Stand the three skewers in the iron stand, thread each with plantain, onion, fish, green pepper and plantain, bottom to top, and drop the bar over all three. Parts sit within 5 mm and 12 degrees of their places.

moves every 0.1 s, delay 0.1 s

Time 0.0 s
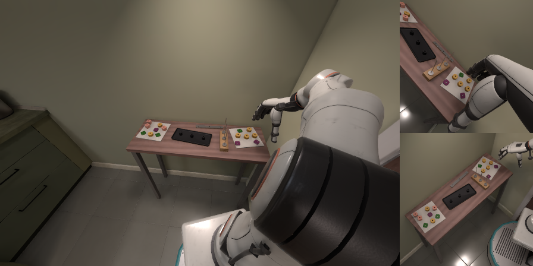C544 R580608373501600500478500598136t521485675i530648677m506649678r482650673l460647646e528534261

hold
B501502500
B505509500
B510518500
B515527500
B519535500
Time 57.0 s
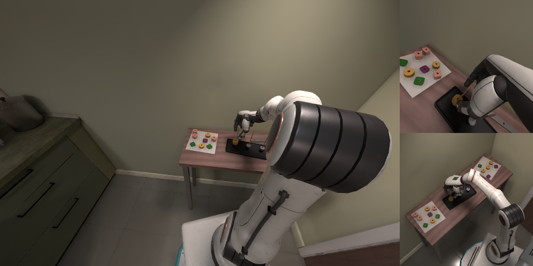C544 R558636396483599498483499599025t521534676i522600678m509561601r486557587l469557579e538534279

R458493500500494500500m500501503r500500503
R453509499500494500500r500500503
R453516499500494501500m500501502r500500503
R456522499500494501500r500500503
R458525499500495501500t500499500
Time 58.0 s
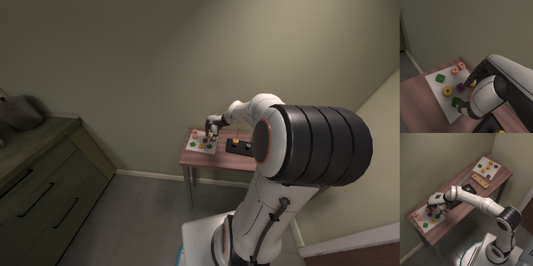C544 R514648396485599494464501593027t521533676i522600678m509562605r486557593l470556585e534535281

R480520499500498501500
R490511499
R498503499501500500500
R501499499501500500500
hold
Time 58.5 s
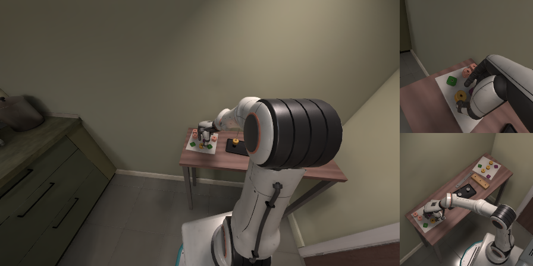C544 R505657395485599493461500592027t521533676i522600678m509562605r486557593l470556585e533536286

R501501500
R501508500
R501514499
R501515499
R501511499
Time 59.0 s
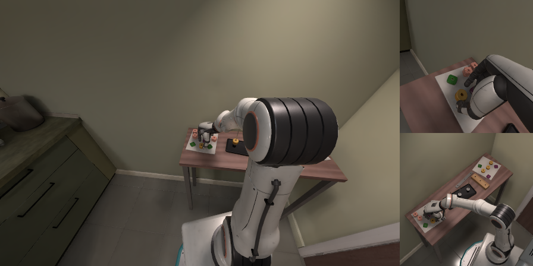C544 R505661396485599493461500592027t521533676i522600678m509562605r486557593l470556585e533536288

R500505499
R500501499
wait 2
Rt500501500i500499500
Rt500507500i500493500
Rt500510500i500489500
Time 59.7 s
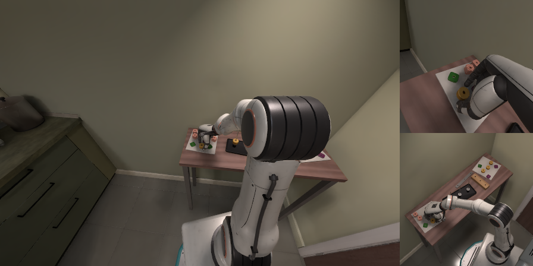C544 R505664395485599493461500592026t521533676i522600678m509562605r486557593l470556585e533537290

Rt500510500i500490500
Rt500501500i500499499
Rt501503499i501496498m500500496r500501497l500500497
R501498499t501506498i501494498r500500496l501500496
R502493499m500500495r500500496l501501496
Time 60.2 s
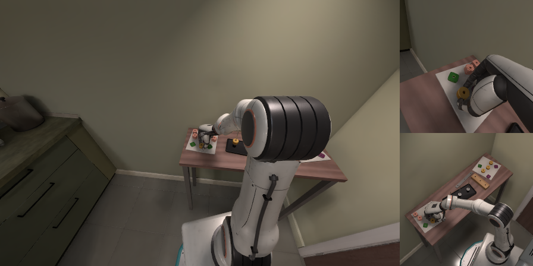C544 R505664395485599493461500592017t521539676i522593677m509562604r486557593l470556584e533537290

R505485499t500507499i500493499m500500495r499500496l501501496
R515476499500501500500r499500496
R527469498500503500500m500500496r500501496l500501497
R535464497500503500500t501508498i501492498m500500496r500501496l500501497
R538462497500503500500
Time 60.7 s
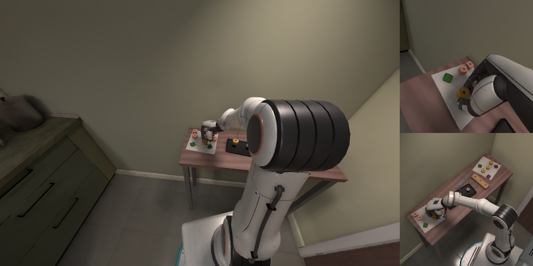C544 R511654395485599494463500593016t521540676i521593678m509562597r486557586l470557578e534535284

R541461498499503500500m500500496r500501496l500501497
R542462497499504500500
R543464497499504499500m500501497r500501497l500501497
R544465497499504499500m500502498r499502498
R546467497499504500500
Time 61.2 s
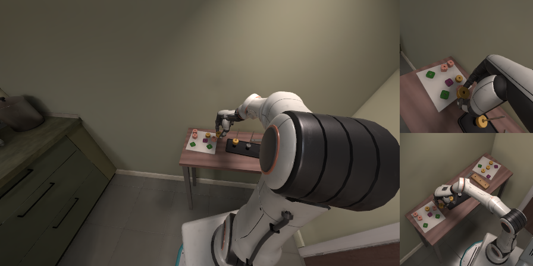C544 R533634394484599496470499595016t521540676i522592678m509563591r486559581l469559573e535534274

R547470497499504500500
R550474497499504499500
R552480497499504499500
R554488496499505499500
R553495496499505499500
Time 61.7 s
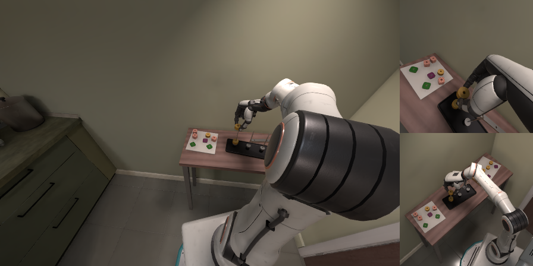C544 R559620393483599497477499597017t521540676i522592678m509564590r486560579l469559572e536534274

R545501497500504500500
R533505498500503500500
R518504499
R506501499
R500500499
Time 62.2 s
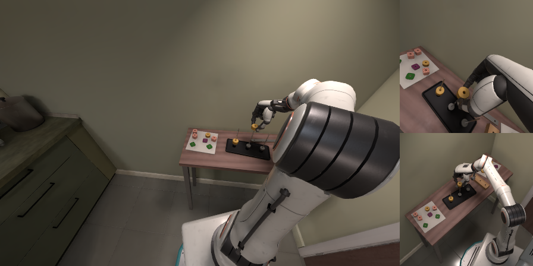C544 R579620391482598498484500599017t521540676i522592678m509564590r486560579l469559572e542535279

hold
R499499500500500499500
hold
R500502499
R501507499
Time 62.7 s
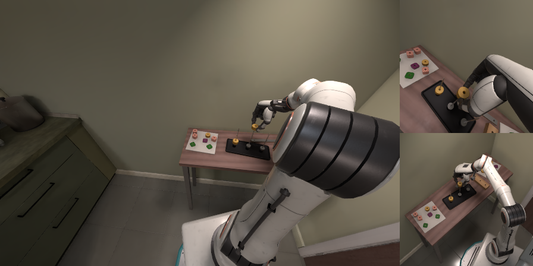C544 R579620391484599497484500599017t521540676i522592678m509564590r486560579l469559572e542535279

R501509499
R500509499
R499509499
R499509499
R500514500
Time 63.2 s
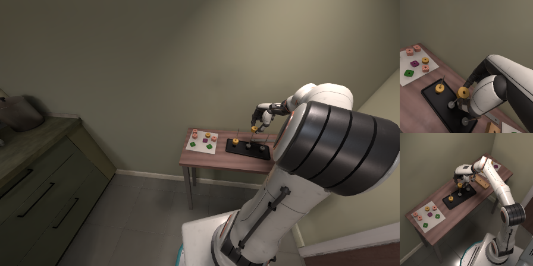C544 R580624391484599497484500599017t521540676i522592678m509564590r486560579l469559572e542535280

R500524500
R500533499
R499534499
R499534499
R500535499500500500500t499508499m500500499r500501500
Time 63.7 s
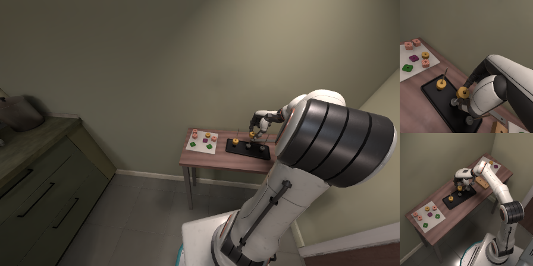C544 R580636391483599497484500599017t522540676i522592677m509564590r486560579l469559572e545536283

R500535499
R500535499
R499529499
R499519499
R500509499
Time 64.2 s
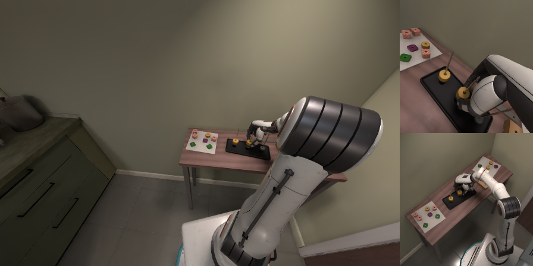C544 R580653391483598497484500599017t521540677i522592677m509564589r486561579l469559572e549538289

Rt501509498i501493499
hold
hold
hold
Rt500504499i500496499
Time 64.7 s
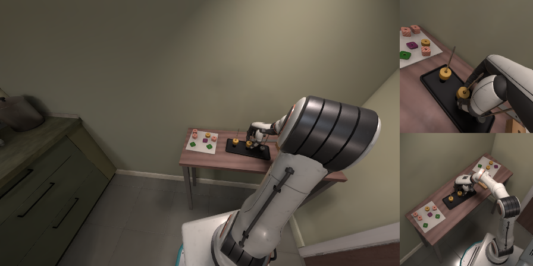C544 R580655391483599497484500599017t521540676i521593678m509564589r486561579l469559572e549538290

R499500500t499500500i500499500
Rt500499500i500501500
Rt500499500i500502500
R500499499t500498500i500503500
R500497499t500497500i500503500
R500487500t500495500i500505500m500498506r500500504l501498505
R500474500m500497510r500499506
R499460499m500497511r500495507l501498508
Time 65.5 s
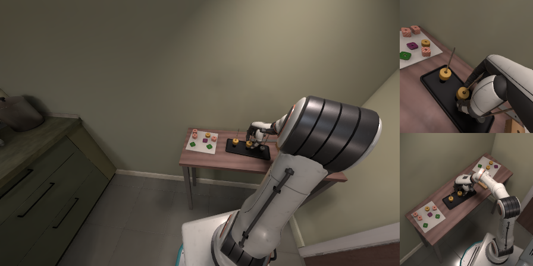C544 R580653391483599497484500599024t521535677i521597678m509563590r486561581l469558573e548538289

R502451499m499500509r500498507
R513450500m499500503r500501505l500500504
R526455500m500501503r500501505l500500502
R537463500m500501503l500500502
R544470500
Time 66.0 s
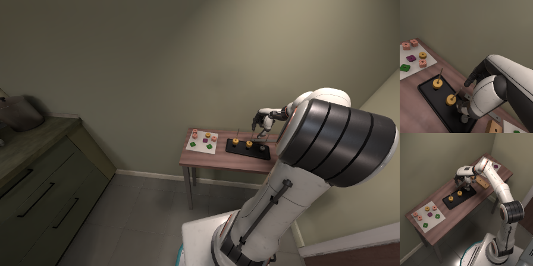C544 R585629391484599498484500599026t521533677i522600678m509561602r486559591l469556582e545536283

R549483500r500499501l501500502
R552495500l501499501
R553507500500501500500l501499501
R550516500
R547523500
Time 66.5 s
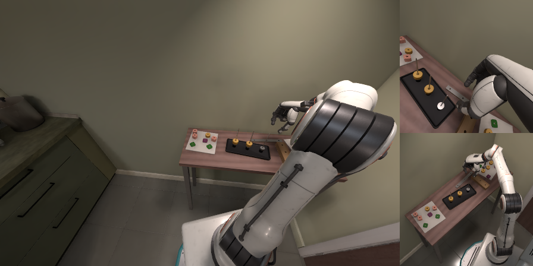C544 R612622391483599498484500599027t521533677i522600678m509562605r486557594l470556584e558541291

R547527500
R544530500
R542532499500501499500
R541534500
R540535500
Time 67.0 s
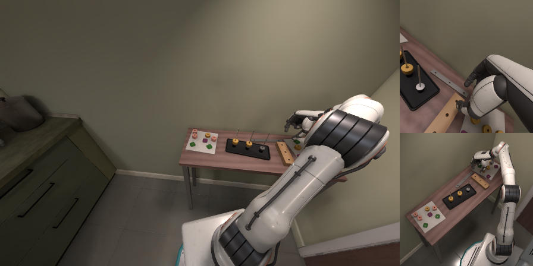C544 R636637391482598497485500599027t521533677i522600678m509562605r486557594l470555584e577553300

R539536500
R538534500
R533527500501501499500
R526519499
R513509500
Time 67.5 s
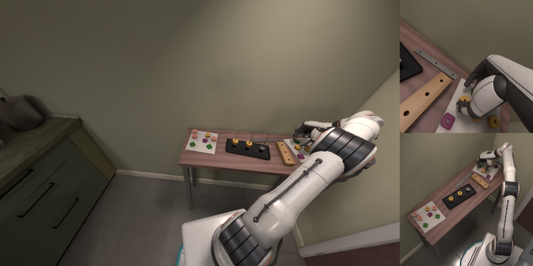C544 R657655392482598497486500599027t521533677i522600678m509562605r486557594l470555584e593572306

R504502500
hold
hold
hold
hold
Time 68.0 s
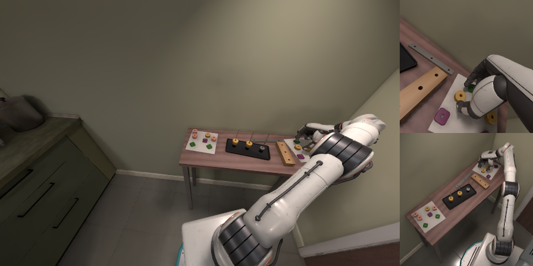C544 R661657392483599498486500599027t521533677i522600678m509562605r486557594l470555584e596575307

hold
R498499499
hold
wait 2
R499507500
R499515500
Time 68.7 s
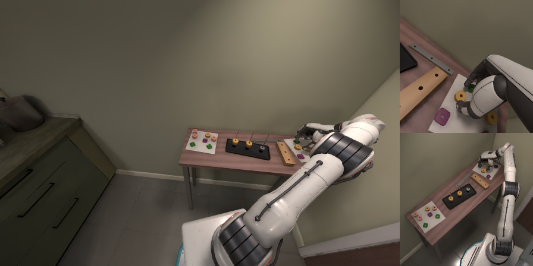C544 R661657392483599498486500599027t521533677i522600678m509562605r486557594l470555584e595575307

R499516499
R499510499
R499504499
hold
hold
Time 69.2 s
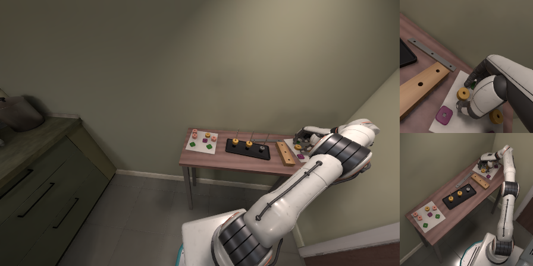C544 R661664392483599498486500599027t521533677i522600678m509562605r486557594l470555584e596576308

Rt501503500i500497500
Rt501508500i500492500
Rt501504500i500495500
Rt500504499i500496499m500500499r500500499l500500499
Rt500508498i500492498m500500495r500500496l501500496
Rt500509498
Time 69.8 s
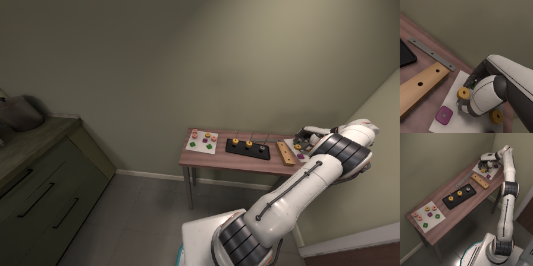C544 R661664392483599498486500599018t522538676i522595678m509562605r486557594l470555584e596576308

R499498499m500500495r500500496l501501496
R498493499t501507499i501493499m500500496r500500496l501501496
R494487499m500500496r500500496
R483479498t501507499i501492498m500500496r500501496l500501497
R470474497m500500496r499501496l500501497
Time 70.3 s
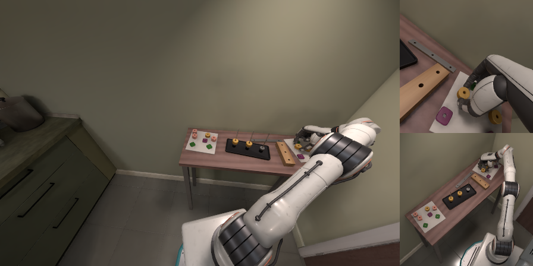C544 R660661392483599498486500599016t521540676i522593678m509562597r486557587l470556578e595575307

R462469496t501508498m500500496r499501496l500501497
R459467495499499500500m500500496r499501496l500501497
R458465495
R458466495m500502498r500502498l500501498
R457466495500499501500
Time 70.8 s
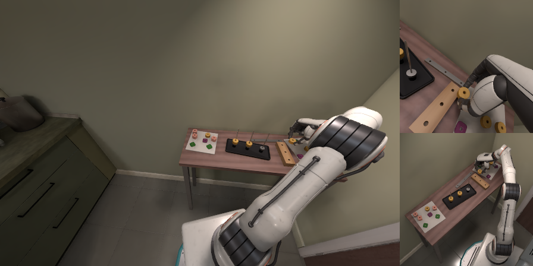C544 R641645390484599498486500599016t521540676i521593678m509562591r486558581l469558573e580555301

R456466495
R456466496m500500499r499502499
R456468495499499501500
R454469495
R454473495
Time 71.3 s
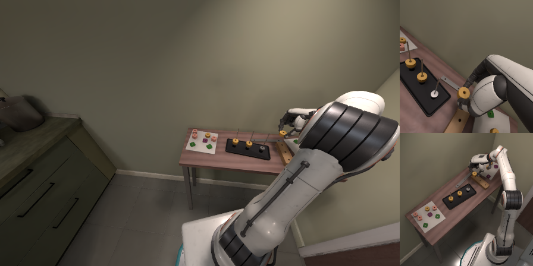C544 R618628387484599498485500599017t521540676i521593678m509564589r485561579l469559572e561542291

R461483496499499501500
R469492497
R483498498500499501500
hold
hold
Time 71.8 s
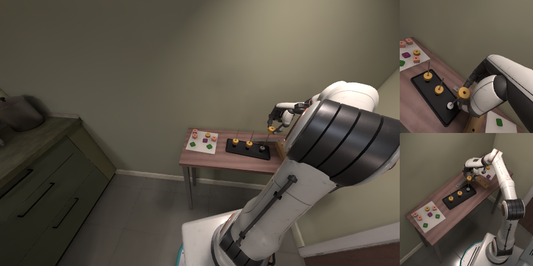C544 R600620386484599497484500599017t521540676i521593678m509564589r485561579l469559572e549537283

hold
R500503500
R500507499500500501500
R500509499
R500509499
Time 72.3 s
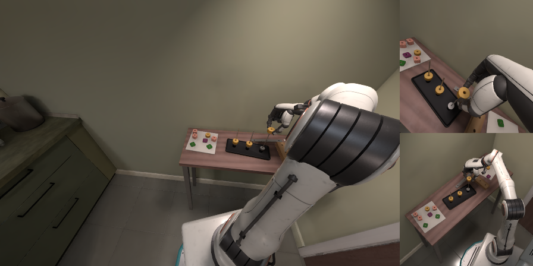C544 R600622386483599497484500599017t521540676i521593678m509564589r485561579l469559572e550537284

R499509500
R499511500
R499519499
R500528499
R500533499
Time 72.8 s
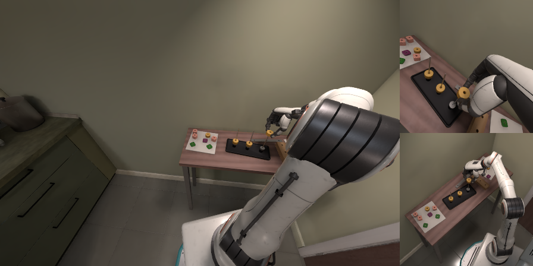C544 R600628386483598497484500599017t521540676i521593678m509564589r485561579l469559572e551537285

R499534499
R499534499
R500533499500500499500
R500534499
R499532500
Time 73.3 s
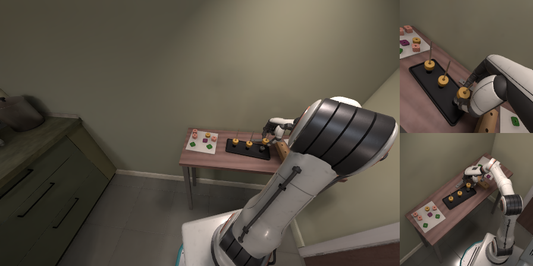C544 R600645386483598497484500599017t522540676i521592677m509564589r485561579l469559572e555539289

R499523499
R499513499
hold
hold
hold
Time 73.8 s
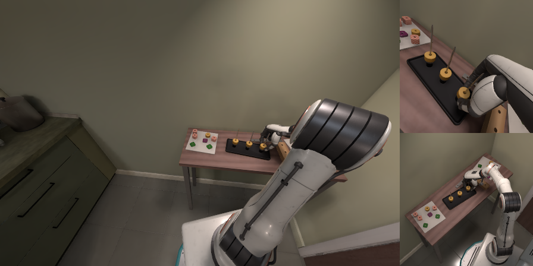C544 R600655386483598497484500599017t522540676i521592677m509564589r485561579l469559572e558541292

Rt500508499i501494499
Rt499501500i500502501m500500501
Rt499483504i499520504m500498504r500500502l500500501
Rt499463503i498537503m500497510r501496504l501499504
Rt501455500i501545498m500498511r500499507
Rt502468497m499499510r500498510l501497509
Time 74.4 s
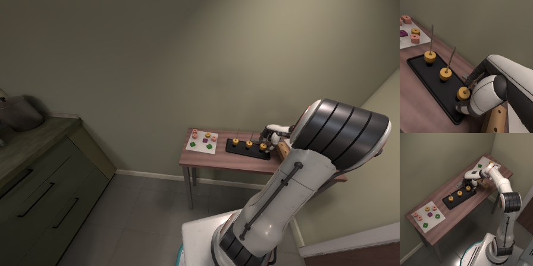C544 R600655386483599497484500599045t520522680i520615682m509561594r486559582l469559573e558541292

Rt500479496i501517496m499501507r500499508l501498508
Rr500499507
Rm500501502r500500503l500500503
hold
Rt500503501i500499500
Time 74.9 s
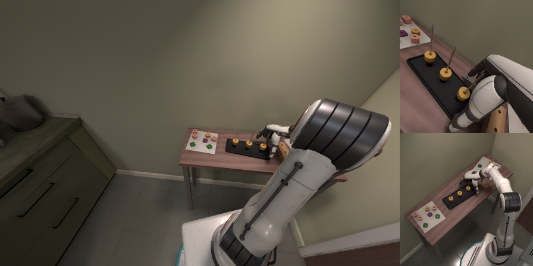C544 R600655386483599497484500599098t521484675i521646677m508562605r486557594l469556584e558541292

R505496498t500511502i500493501
R513491497500501499500t500516502i500489501l501500500
R525488495500502497500t500513500i500493499
R535488492500503497500t500509499i500495498
R542491490500504496500t500509499i500493499
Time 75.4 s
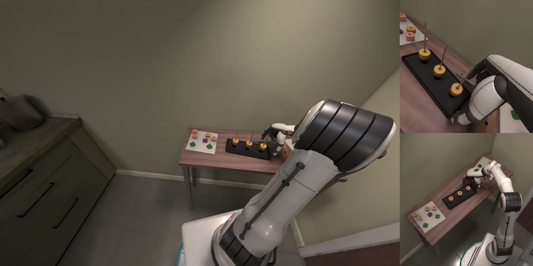C544 R608651384486599498486500599074t521501677i521632679m509562605r486557594l470556584e559541291

R545496490500504496500t500512500i500489500
R545502490500504496500t500513500i500488500
R546506490501504495500t500511500i500488500
R545510491501503495500t500509495i500488492
R544513491500503495500t500509489i500488486
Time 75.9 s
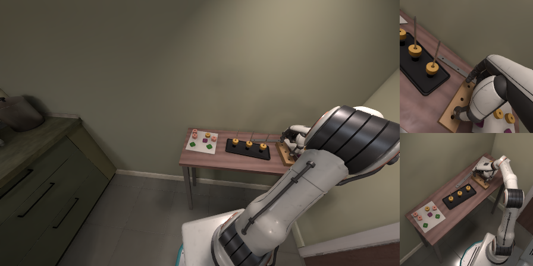C544 R633652379492600499493500600048t521519676i521615678m509562605r486557594l470556584e567545292

R543516491500504495500t501508485i502489480
R541517491500504495500t500504491i501497491
R534518492500503495500t501505489i501497494
R524517494501502496500t501506493i500497497
R513511497t501504496
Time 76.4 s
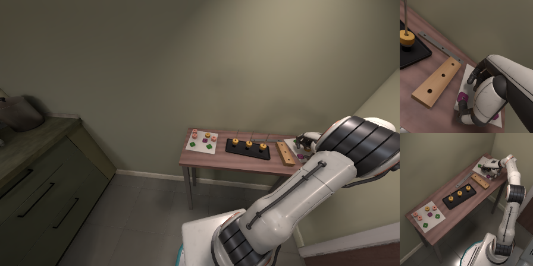C544 R654661375499600499499501600029t523531658i523601658m509562605r486557594l470556584e579552295

R505505499500501498500t502502498
hold
Rt500500499
hold
R499505500
